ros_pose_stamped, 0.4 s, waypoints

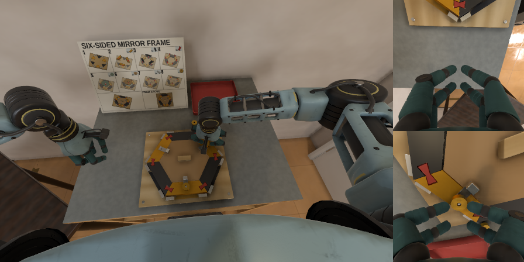R 414 -76 41, 14 -5 -99, 30 96 0, 25, tips 18 -21 109, 19 21 109, -19 21 109, -19 -21 109. L 341 290 140, 0 0 -100, -100 -1 0, 7, tips 19 12 131, 19 -11 131, -19 -12 131, -19 11 131. Base. Head -5 58. Camera 122 -5 587, 53 -5 -85, -9 -100 0
right_pose: {position: {x: 0.4137, y: -0.0759, z: 0.0409}, orientation: {x: 0.149, y: 0.986, z: -0.012, w: 0.075}}
right_gripper: {position: 0.0249}
right_thumb: {thumb_x: 0.0184, thumb_y: -0.0206, thumb_z: 0.1087}
right_index: {index_x: 0.0186, index_y: 0.0205, index_z: 0.1090}
right_middle: {middle_x: -0.0186, middle_y: 0.0212, middle_z: 0.1089}
right_ring: {ring_x: -0.0186, ring_y: -0.0209, ring_z: 0.1088}
left_pose: {position: {x: 0.3405, y: 0.2903, z: 0.1402}, orientation: {x: 0.712, y: -0.702, z: 0.002, w: 0.000}}
left_gripper: {position: 0.0070}
left_thumb: {thumb_x: 0.0186, thumb_y: 0.0119, thumb_z: 0.1313}
left_index: {index_x: 0.0186, index_y: -0.0112, index_z: 0.1308}
left_middle: {middle_x: -0.0186, middle_y: -0.0116, middle_z: 0.1308}
left_ring: {ring_x: -0.0186, ring_y: 0.0112, ring_z: 0.1309}
base: {forward: 0.0000, left: 0.0000, turn_left: 0.000}
head: {pan: -0.088, tilt: 1.012}

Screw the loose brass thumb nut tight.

right_pose: {position: {x: 0.4093, y: -0.0560, z: 0.0410}, orientation: {x: -0.367, y: 0.927, z: 0.031, w: 0.071}}
right_gripper: {position: 0.0251}
right_thumb: {thumb_x: 0.0184, thumb_y: -0.0208, thumb_z: 0.1088}
right_index: {index_x: 0.0186, index_y: 0.0201, index_z: 0.1086}
right_middle: {middle_x: -0.0186, middle_y: 0.0206, middle_z: 0.1091}
right_ring: {ring_x: -0.0186, ring_y: -0.0211, ring_z: 0.1089}
left_gripper: {position: 0.0073}
left_thumb: {thumb_x: 0.0186, thumb_y: 0.0111, thumb_z: 0.1304}
left_index: {index_x: 0.0186, index_y: -0.0107, index_z: 0.1300}
left_middle: {middle_x: -0.0186, middle_y: -0.0119, middle_z: 0.1310}
left_ring: {ring_x: -0.0186, ring_y: 0.0116, ring_z: 0.1311}
base: {forward: 0.0001, left: 0.0001, turn_left: 0.000}
